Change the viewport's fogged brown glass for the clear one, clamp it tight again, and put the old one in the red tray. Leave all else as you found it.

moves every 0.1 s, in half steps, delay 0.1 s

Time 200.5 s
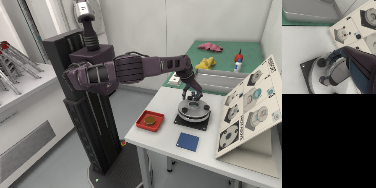C533 R548617419475597499597525505042t512511604i520567605m505566605r491533555l482533549e487552375

R460498551m500502500e500474517
R453498505e486484483
R480498470e483496471
R502500450
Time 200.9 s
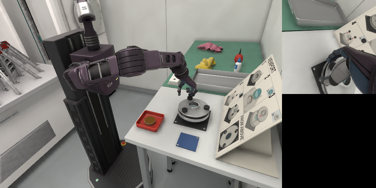C533 R542616424476597499597524506046t512511604i520567605m508572606r491533555l482533549e486548375

R499502435m498495499
R500502442m497491499
R522502468m498490499
R538502513i498490500m499497500
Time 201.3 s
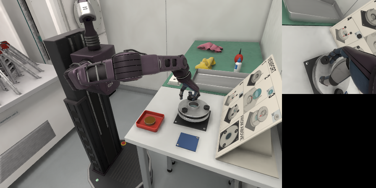C533 R546617415476597499597524505043t512511604i520569605m505566605r491533555l482533549e484550370

R528500563i499495500m500500501
R495500578i500499500m500502500
R460500551i500501500m500502500
R453498505
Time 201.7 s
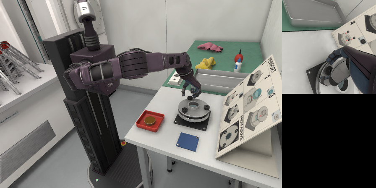C533 R546617426476597498597525505043t512511604i520567605m505567605r491533555l482533549e488550378

R479498469
R501500448m500499500
R501502434m498495500
R501504441m497491499
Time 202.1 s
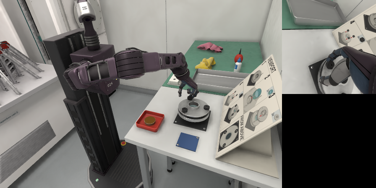C533 R544616419476597499597524506049t512511604i522573605m506574606r491533555l482533549e484549372

R522504468m498491499
R536502514i498490501m499497500e525506536
R528500563m499500500e534502557
R495500578i500499500e523490548
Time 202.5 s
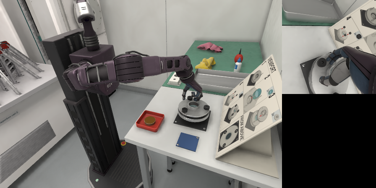C533 R548617419475597499597525505043t512511604i520567605m505566605r491533555l482533549e487551375

R460498551m501502500e502484513
R454498507i500501500e485480486
R479498469
R502500450
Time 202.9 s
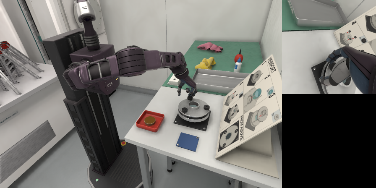C533 R542617424476597499597524506046t512511604i520567605m508572605r491533555l482533549e486548376

R501502434m498495500
R501502441m497491500
R521502467m497490500
R538502496i498490500m499497500
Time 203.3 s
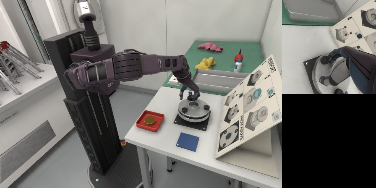C533 R545617414476597499597524505045t512511604i520570606m506567605r491533555l482533549e484550370

R533500509m499500500
R514500507i500499500m500502500
Ri500501500
hold
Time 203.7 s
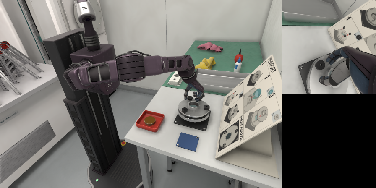C533 R549617415476597499597525505043t512511604i520567605m505567605r491533555l482533549e486551373

R499500506
R496500537
R490500570
R468498567
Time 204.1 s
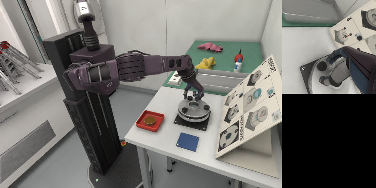C533 R548617421476597499597524505043t512511604i520567605m505567605r491533555l482533549e488551377

R452498533
R464498486
R494500458
R504500442
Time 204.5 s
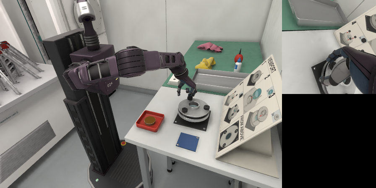C533 R543617424476597499597524506046t512511604i520567605m508573606r491533555l482533549e486549375

R497502432m497494499e477498462
R509502453m497490499
R534502479t500501500i496498500m499498499
R538502506499496496500t501506500i498496500m500501500
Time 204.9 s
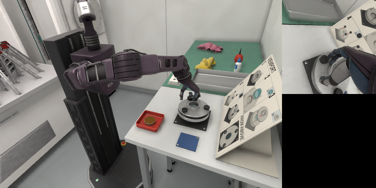C533 R546617415476597499597524506045t512511604i520570605m505567605r491533555l482533549e485550372

R520502515500490490500t501515498i499495499m500497499r500500498l501500499
R501502516502482482500t502522496i500490500m500492499l501500498
R493502514504478478500t500496500i500497500m500498500r500500501l500499501
R493504514503476476500i501499501m500501501l500500501
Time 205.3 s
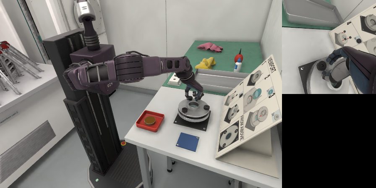C533 R549617417486599498598515515024t513527602i520564605m505563604r491533554l482533548e484551370

R494506516504478478500t499484502r500500501
R497504517504482481500t500494501l500500501
R496502512503486486500
R496500508502492492500
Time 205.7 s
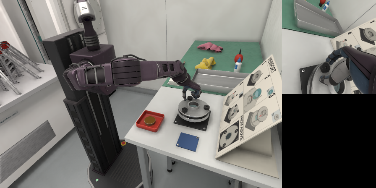C533 R548618420499600499596502528040t513513604i520565606m505566605r491533555l482533550e483552367

hold
hold
Rt500506500i500494500m500495500
Rt500513500i500487500m500488500
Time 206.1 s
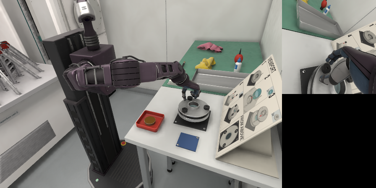C533 R548618420500600500596500529038t513514605i520564606m505565605r491533555l482533550e482553367

Rm500488500
Rt500505500m500495500
Ri499497499
R499500503t500507498i499493498m500498499l501500499
Rt501516495i498490497m500493497r500500498l501500498
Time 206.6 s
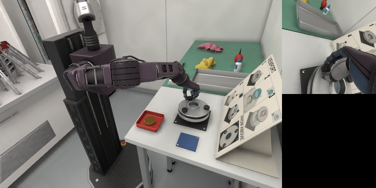C533 R548618420500600500596500529018t513523605i520554606m505554605r491533555l482533549e482553367

hold
Rt502515495i498490497m500494498r500500497l501500498
Ri498489497l501500498
Rt502515495r500500498
Rt502516495m500494498r500500498l500500498
Rr500500498l500500498
Rt502517495r500500498
Rm499493498r500500498l500500498
Rt502518494i499488496r500501498l500501498
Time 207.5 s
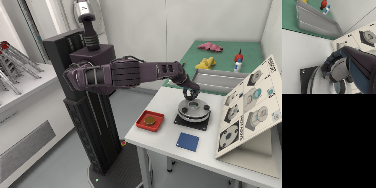C533 R548618420500600500596500529017t512523604i520554606m505553605r492533549l482533545e482553367

R499498503500506500500m499493497
R499498503500522500500t503519494i498488496m500493497r500501499
R499498503500534500500r500501499l500501499
R499498503500542500500t503520493
R499498503500542500500t504521493i498488496m500493497r500501499
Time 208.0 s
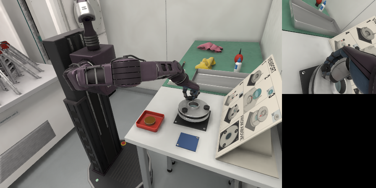C533 R548618420500600500599500515017t511523604i520553606m505553605r492534548l482534543e483552369

R498498501500542500500t506521493m500492497l500501500
R498498501498542501500t508521493r500501499
R498498501498544501500
R498498501499538498500t510520493m499491496r499501500e513490530
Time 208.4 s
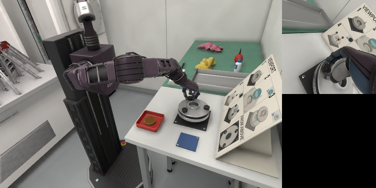C533 R548618420499600500599501487016t508524604i521552605m506554605r492535547l482535543e486551373

R498498501499528498500t511519494i497490497
R498498501500520500500t512518495i497491497m499492497
R498500501500498500500t512517495
Rt513517495
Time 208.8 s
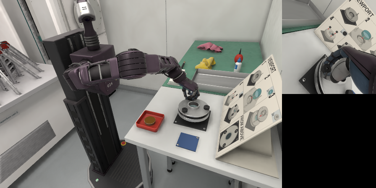C533 R548618420500600500595500470017t508524604i521552606m505554605r491536547l482535543e487550376

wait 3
Rt510515495i498491497m499494497
Rt505506499i499496499m500497499
Rt500499500i500501500m500501500
Rt500497500i500503500m500503500
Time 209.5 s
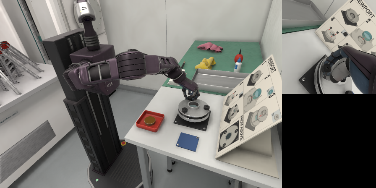C533 R548619420500600500597500475018t509523604i521553606m505554605r491536547l482535543e487550375

Rt501495500i500505500m500505500
Rt502492500i500510499m500509500r500500501l500498502
R499498503t503494500i499508499m500506500r500498505l500499502
Rt502497500i499505500r500499504l501498504
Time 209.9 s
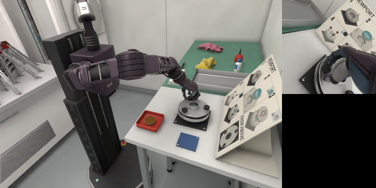C533 R548619420500600500597500474031t510517604i521561605m505561605r491536548l481534544e487550375

R499496503t502500500i499501500
R498476501r500500502l500500502
R497448502501500497500t501497500i500503500m500504500l500500501
R486426500502504489500t501487500i500512500m500513500r500500502l500500501
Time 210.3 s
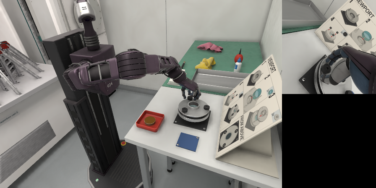C533 R548616420500600500597500474035t512516604i520563605m505563605r491534552l482533547e486548375

R468422500501506477500l500500501
R456436496503508469500t500491500r500500502l500500501
R450450498504508463500l501500501
R450462498506508462500l501500501e468472478
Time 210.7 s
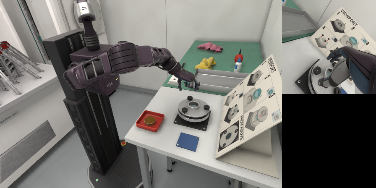C533 R543603419516599501594485470059t513504604i520575605m505575605r491534554l481533548e479540370

R451466499506508462500e471464493
R453466498506510462500r500499501l500500501e473458504
R453468498505510465500e479460512
R461474500504508471500e486466515
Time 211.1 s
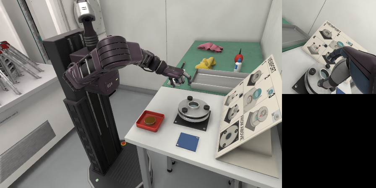C533 R534596419541591503586463464060t512503604i520575605m505576605r491534555l482533549e474533369

R471480500501504477500e493474514
R484490501501502487500e497486509
hold
R498500501
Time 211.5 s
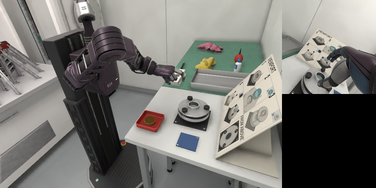C533 R530592418553585504579453461060t512503604i520575605m505576605r491533556l482533550e473530371

hold
hold
hold
hold
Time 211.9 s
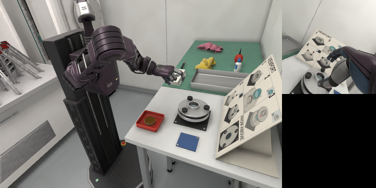C533 R530592418553585504579453461060t512503604i520575605m505576605r491533556l482533550e473530371

hold
hold
hold
hold
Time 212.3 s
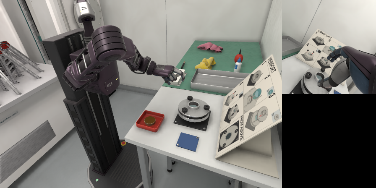C533 R530592418553585504579453461060t512503604i520575605m505576605r491533556l482533550e473530371

done
